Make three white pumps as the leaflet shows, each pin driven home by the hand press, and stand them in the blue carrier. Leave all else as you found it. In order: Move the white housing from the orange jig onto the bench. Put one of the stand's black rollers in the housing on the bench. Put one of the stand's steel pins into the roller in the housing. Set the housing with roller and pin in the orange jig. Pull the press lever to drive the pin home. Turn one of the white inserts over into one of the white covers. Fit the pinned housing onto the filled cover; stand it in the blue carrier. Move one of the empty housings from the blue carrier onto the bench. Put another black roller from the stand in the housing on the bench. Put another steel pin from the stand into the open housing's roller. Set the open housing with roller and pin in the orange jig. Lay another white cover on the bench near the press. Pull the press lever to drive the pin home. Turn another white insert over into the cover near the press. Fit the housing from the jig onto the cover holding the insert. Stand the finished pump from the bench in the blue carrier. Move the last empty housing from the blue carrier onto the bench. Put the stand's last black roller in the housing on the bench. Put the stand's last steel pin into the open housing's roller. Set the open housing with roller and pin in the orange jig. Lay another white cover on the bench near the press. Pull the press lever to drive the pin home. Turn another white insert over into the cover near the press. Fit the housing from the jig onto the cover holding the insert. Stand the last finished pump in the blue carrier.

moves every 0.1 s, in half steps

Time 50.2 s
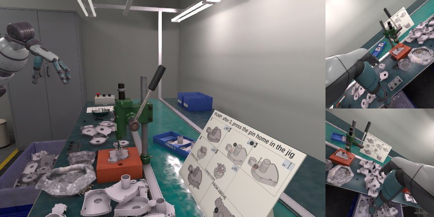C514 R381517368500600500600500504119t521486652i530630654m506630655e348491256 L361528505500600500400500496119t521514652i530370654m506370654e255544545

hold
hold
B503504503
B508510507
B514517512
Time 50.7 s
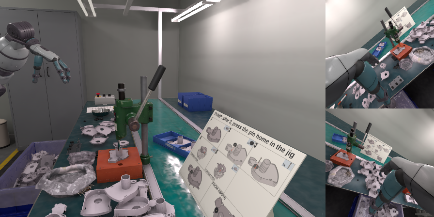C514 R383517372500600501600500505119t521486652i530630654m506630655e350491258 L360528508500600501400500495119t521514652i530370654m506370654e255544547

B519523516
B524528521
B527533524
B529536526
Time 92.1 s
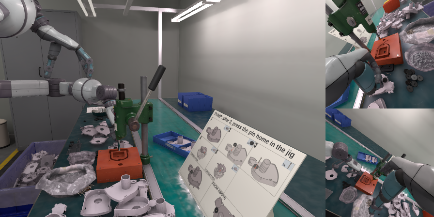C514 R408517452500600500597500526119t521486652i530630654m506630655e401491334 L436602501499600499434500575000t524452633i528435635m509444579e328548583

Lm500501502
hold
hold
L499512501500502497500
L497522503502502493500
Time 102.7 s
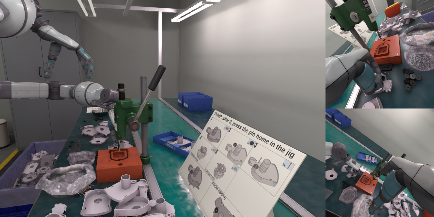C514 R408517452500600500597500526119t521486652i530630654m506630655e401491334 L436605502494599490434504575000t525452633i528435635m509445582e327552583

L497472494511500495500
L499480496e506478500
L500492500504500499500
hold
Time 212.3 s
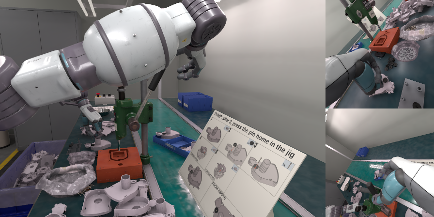C514 R503510429436542564577536553072t522512653i530604655m506605655e415519356 L405602511499600500411499546000t524451633i528434635m509444581e294546596

L494520503489502500500
L496526504490502501500t500497499
L498520504t500498499
L500512500
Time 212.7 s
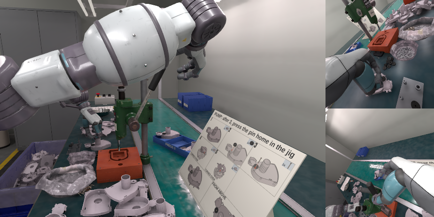C514 R503510430436542564577536553072t522512653i530604655m506605655e415519356 L404606512499600494412502547000t524451633i528434635m509444581e292547596

L499504499499500499500
hold
L500500500
hold
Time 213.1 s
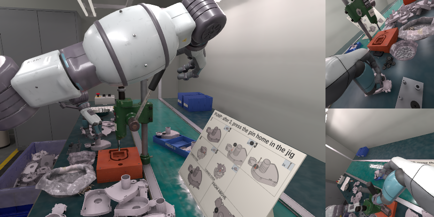C514 R503510430436542564577536553072t522512653i530604655m506605655e415519356 L404606511499600494412502547000t524451633i528434635m509444581e291548596

hold
hold
L500500500504500499500
L499498499507500499500
L499498499507500499500
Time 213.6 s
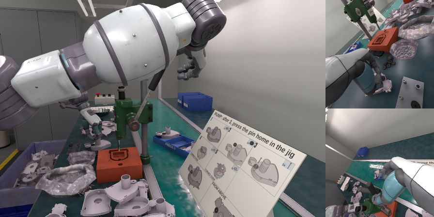C514 R503510430436542564577536553072t522512653i530604655m506605655e415519356 L404607511500600496412502547000t524451633i528434635m509444581e292548596

hold
hold
hold
hold
L500504500
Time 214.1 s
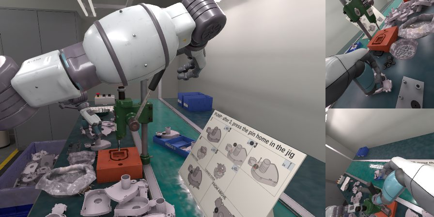C514 R503510430436542564577536553072t522512653i530604655m506605655e415519356 L404606511500600498412501547000t524451633i528434635m509444581e292547596

L500506500
L500506500
hold
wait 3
L500504500
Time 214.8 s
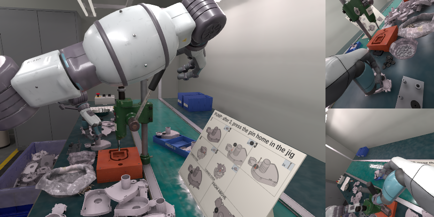C514 R503510430436542564577536553072t522512653i530604655m506605655e415519356 L404607511500600498412501547000t524451633i528434635m509444581e292548596

L500508500
L500512500
L501510499
hold
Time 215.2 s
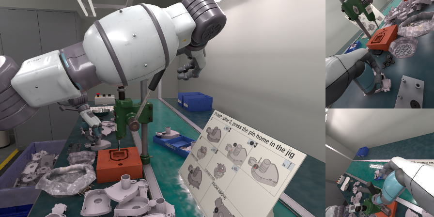C514 R503510430436542564577536553072t522512653i530604655m506605655e415519356 L404609511500600498412501547000t524451633i528434635m509444581e292548596

L500502500
hold
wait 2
Lt500499500i500501500
Lt501500500i500501500
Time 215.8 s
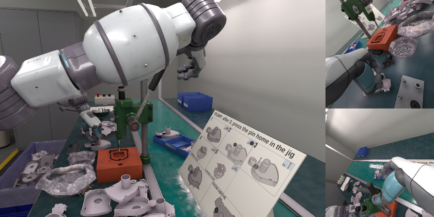C514 R503510430436542564577536553072t522512653i530604655m506605655e415519356 L404609511500600498412501547000t524451633i528434635m509444581e292549596

Lt500501500i500499500
Lt500504500i499495500m500502504
Lt500507500i499491500m500500507
Lt500508500i499491500m500500508
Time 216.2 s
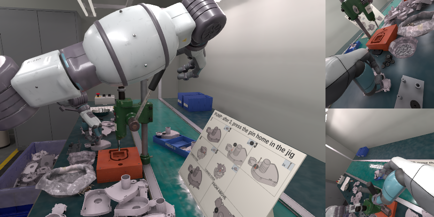C514 R503510430436542564577536553072t522512653i530604655m506605655e415519356 L404609511500600498412501547000t524455633i527429635m509446585e292549596

Lt500504500m500500507
hold
hold
Lm500500501
L500496500
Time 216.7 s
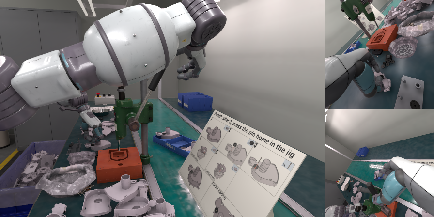C514 R503510430436542564577536553072t522512653i530604655m506605655e415519356 L404609511500600498412501547004t524459633i526424635m509446592e292549596

L500488500
L500472500
L500456500
L500448500
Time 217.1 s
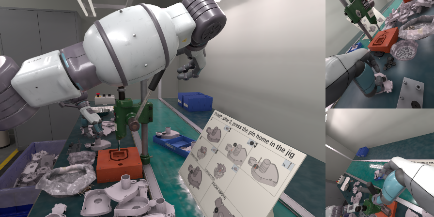C514 R503510430436542564577536553072t522512653i530604655m506605655e415519356 L404603511500600498412501547004t524459633i526424635m509446592e292547596

L499450499e501478501
L499464499
L500480500
hold
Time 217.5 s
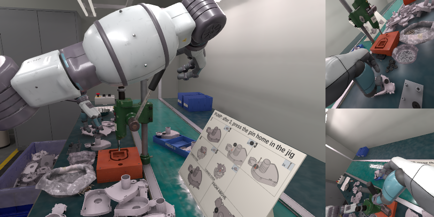C514 R503510429436542564577536553072t522512653i530604655m506605655e415519356 L404597511500600498412501547004t524459633i526424635m509446592e292544596

hold
hold
Lt500501502i500498503m499500502
Lt501509510i499487513m499499515
Lt501525519i500468519m498482541
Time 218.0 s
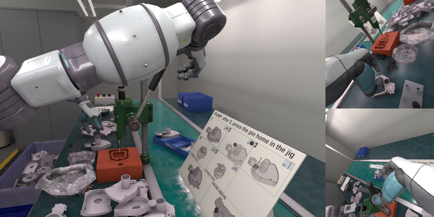C514 R503510429436542564577536553072t522512653i530604655m506605655e415519356 L404597511500600498412501547015t524466640i525414646m508446604e292544596

Lt501544517i503456513m499454554
Lt498540508i508464503m501430541
Lt497527499
Lt497512498m502469502
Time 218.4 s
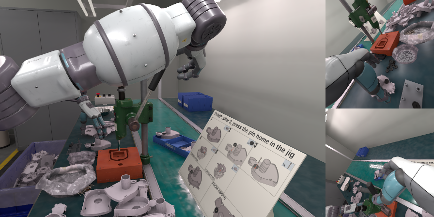C514 R503510430436542564577536553072t522512653i530604655m506605655e415519356 L404597511500600498412501547116t522511653i533371654m508376655e292544596

hold
hold
Lm500499500
L501498504496496501500t500497501i500507501m500504500
L502492511489488502500t500493501i500511501m500508500
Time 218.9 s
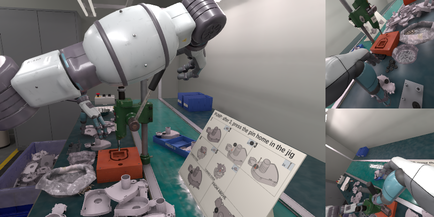C514 R503510429436542564577536553072t522512653i530604655m506605655e415519356 L404597511500600497412501547119t521513652i533373654m509371654e292544596

L504490519480480502500t500490501i500512501m500510500
L502492523476474504500t500490500i501510500m500510500
L501496527474472505500t500490500i501510500m500511500
L502500528474472502500t500490500i500510500m500511500
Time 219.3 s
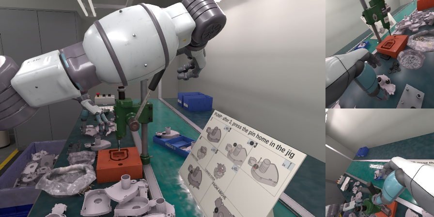C514 R503510430436542564577536553072t522512653i530604655m506605655e415519356 L405595514499599484406504534096t521502653i534387655m509382654e286545597

L502502526474472502500t500490500i500510500m500511500
L502504526473472503500t500489500i500510500m500510500
L502504526473472503500t500489500i500511500m500510500
L501506527476472504500t500489500i500505500m500511500
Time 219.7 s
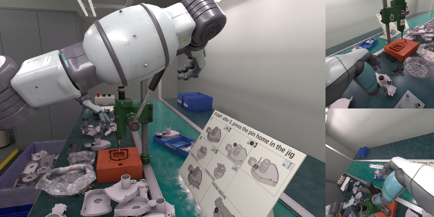C514 R503510429436542564577536553072t522512653i530604655m506605655e415519356 L405595519502593464401506511066t521487653i534402655m509398654e278545598

L501508524476472504500t500497500i500504500m500505500
L501508524473474503500t500497500m500504500
L502512523473474503500t500497500
L501514521474472502500t500501500m501500500
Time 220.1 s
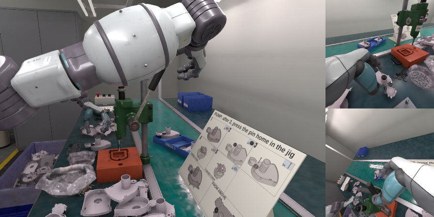C514 R503510429436542564577536553072t522512653i530604655m506605655e415519356 L406596523507587451400504494056t521482653i534406655m509405654e272546598

L501516516477474502500t500497500i500502500m500502500
L501516510479478504500t500499500i500500499m500501500
L501512504486484502500t500497500i500501500
L501506501493492501500t500499500i500499500
